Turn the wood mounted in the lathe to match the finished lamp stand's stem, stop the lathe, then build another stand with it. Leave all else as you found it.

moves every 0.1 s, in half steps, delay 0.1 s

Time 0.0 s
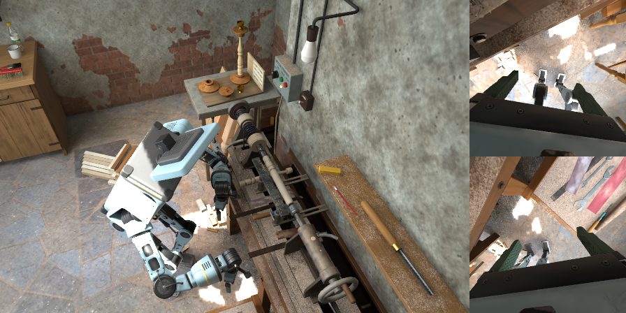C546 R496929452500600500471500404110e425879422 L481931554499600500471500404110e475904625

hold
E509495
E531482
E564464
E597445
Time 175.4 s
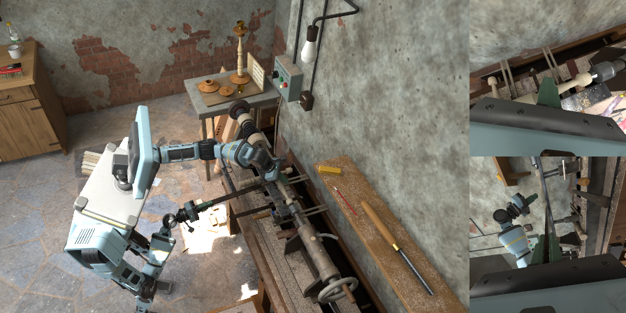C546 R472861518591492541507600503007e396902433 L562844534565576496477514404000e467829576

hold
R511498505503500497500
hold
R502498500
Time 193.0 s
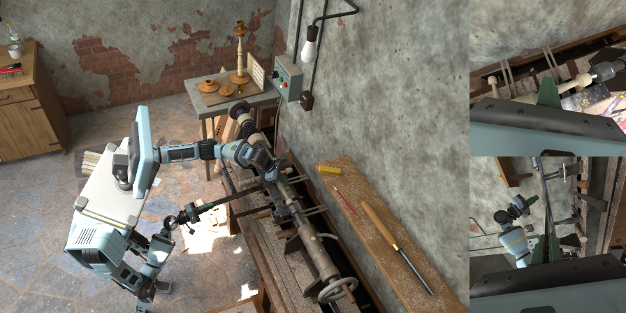C546 R473863517591490540510599504007e392903433 L562844534565576497478514403000e467829576

R504500501
R506502501 L502502502
hold
hold
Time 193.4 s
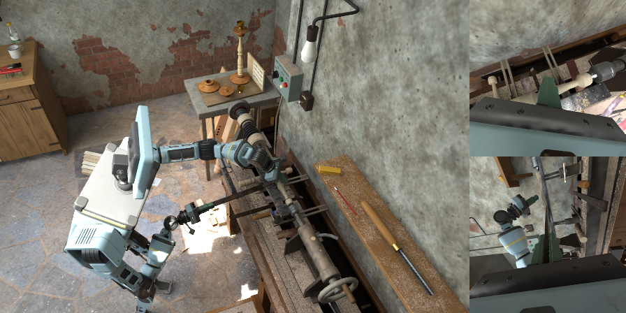C546 R474863517591489540510599504007e392903433 L562844534565576497478514403000e467829576

hold
R504500501
hold
hold
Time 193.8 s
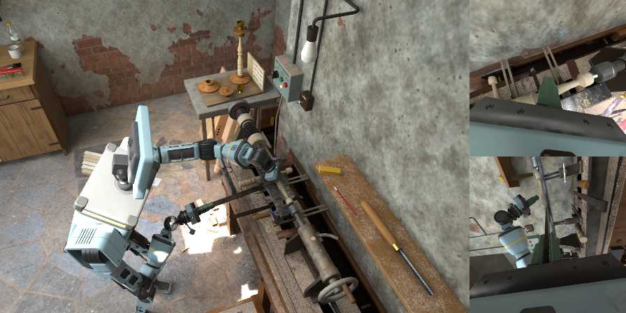C546 R474863517591489540510599504007e392903433 L562844534565576497478514403000e467829576

hold
hold
R504500501500500502500
hold
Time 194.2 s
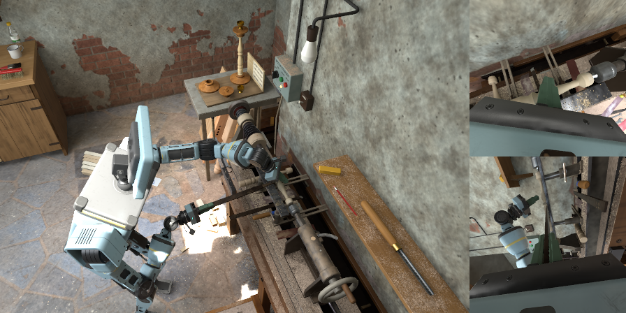C546 R474863517591489540510599504007e392903433 L562844534565576497478514403000e467829576

hold
R505502503
hold
hold
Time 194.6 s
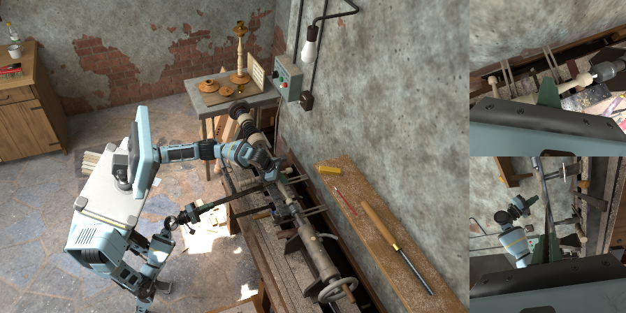C546 R474863517591489540510599504007e392903434 L562844534565576497478514403000e467829576

L502502500
hold
R502500500
R502500500500500500500
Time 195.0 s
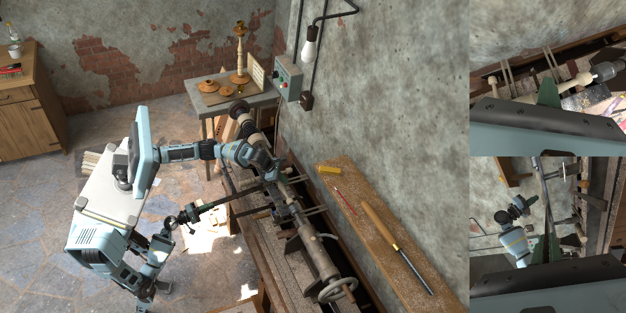C546 R474863517591489540510599504007e392903433 L562844534565576497478514403000e467829576

hold
R502498502
hold
hold
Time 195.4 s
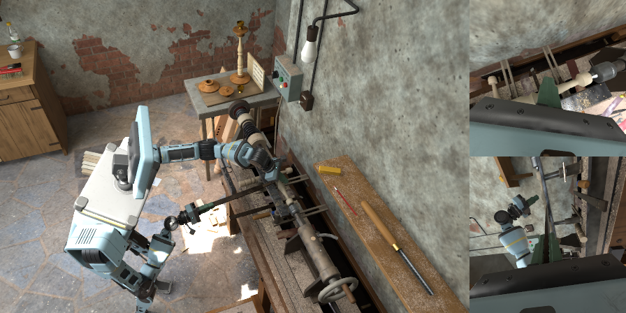C546 R474863517591489540510599504007e392904433 L562844534565576497478514403000e467829576

hold
hold
R504500501
R506500499498500502500
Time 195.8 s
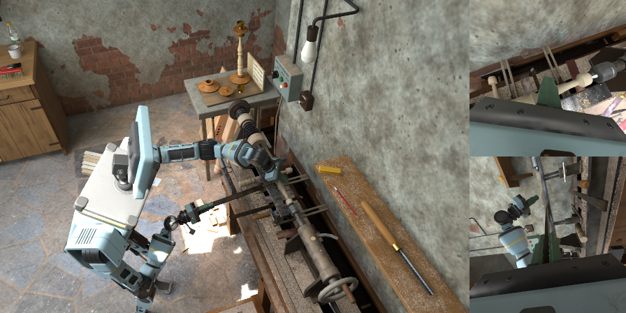C546 R474863517591489540510599504007e392904433 L562844534565576497478514403000e467829576

hold
hold
hold
hold
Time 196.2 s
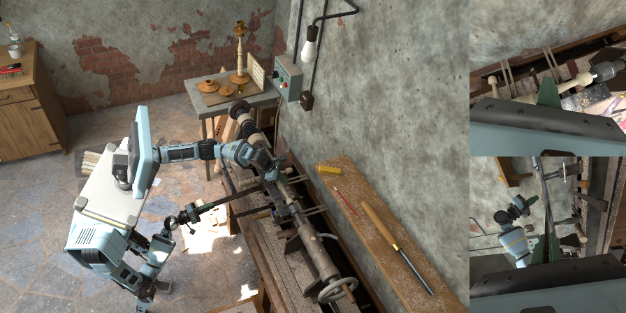C546 R474862517591490540509600504007e393903433 L562844534565576497478514403000e467829576

R504504501
hold
hold
L500500500
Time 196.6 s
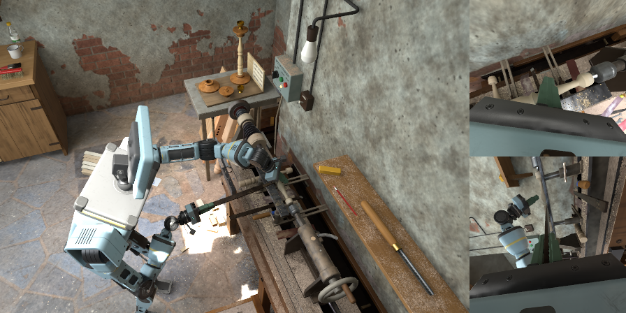C546 R474863517591489540511599504007e392903433 L562844534565576497478514403000e467829576

hold
L500500500
hold
hold
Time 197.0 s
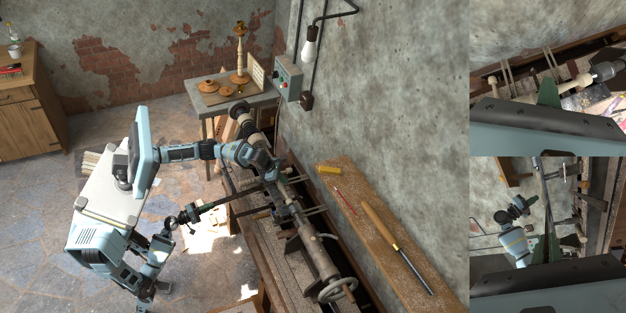C546 R474863517591489540510599504007e392903433 L562844534565576497478514403000e467829576

hold
hold
hold
R494492499497500503500
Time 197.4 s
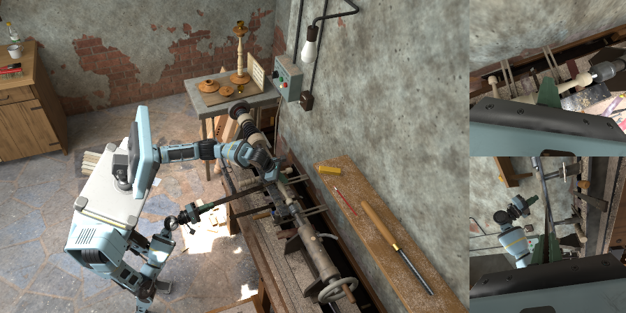C546 R474863517591489540510599504007e392903433 L562844534565576497478514403000e467829576

R484482496496500507500
R488486497
hold
R498498500
